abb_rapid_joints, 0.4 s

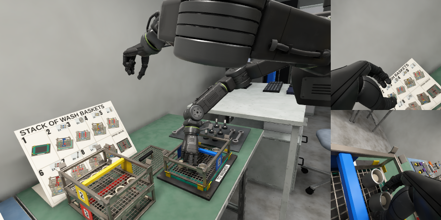R joints 67 -3 -106 64 105 -40 -69, 423 170 56, 16 6 -99, -50 87 -2, 41, tips 13 12 104, 20 66 106, 5 66 105, -9 34 53, -18 33 48. L joints 114 71 -102 120 53 -59 61, 560 280 429, 37 0 -93, -93 0 -37, 26, tips 13 -20 104, 20 -58 105, 6 -59 105, -9 -34 56, -18 -33 50. Torso joints 860. Base. Camera 97 729 502, 58 -75 -31, -80 -59 -8
T_ROB_R: MoveAbsJ [67.0,-2.8,-105.7,64.0,105.2,-40.1,-68.9], vmax, fine, tool0;
T_ROB_R: g_MoveTo 41.3;
T_ROB_R: Set_thumb [12.6,12.4,104.4];
T_ROB_R: Set_index [19.9,66.4,105.7];
T_ROB_R: Set_middle [4.8,66.2,105.4];
T_ROB_R: Set_ring [-8.7,34.1,52.8];
T_ROB_R: Set_little [-18.2,33.3,47.6];
T_ROB_L: MoveAbsJ [114.0,70.8,-102.3,120.1,52.9,-58.9,61.0], vmax, fine, tool0;
T_ROB_L: g_MoveTo 25.8;
T_ROB_L: Set_thumb [12.8,-20.1,104.2];
T_ROB_L: Set_index [20.2,-58.3,105.3];
T_ROB_L: Set_middle [5.7,-58.9,105.2];
T_ROB_L: Set_ring [-8.7,-34.1,56.2];
T_ROB_L: Set_little [-17.6,-32.5,50.2];
Set_torso [860.2];
Set_base [0.0,0.0,0.0];

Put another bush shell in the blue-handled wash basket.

T_ROB_R: MoveAbsJ [72.5,1.0,-101.8,74.0,100.9,-43.8,-59.2], vmax, fine, tool0;
T_ROB_R: Set_thumb [12.7,12.5,104.5];
T_ROB_R: Set_index [19.7,67.1,105.7];
T_ROB_R: Set_middle [4.8,66.2,105.3];
T_ROB_R: Set_ring [-8.7,33.5,54.9];
T_ROB_R: Set_little [-17.7,33.6,48.9];
T_ROB_L: Set_thumb [12.6,-19.9,104.2];
T_ROB_L: Set_index [20.2,-58.2,105.4];
T_ROB_L: Set_middle [5.1,-58.4,105.1];
T_ROB_L: Set_ring [-8.8,-34.2,56.6];
T_ROB_L: Set_little [-17.6,-32.8,49.8];
Set_base [0.0,-0.1,0.0];
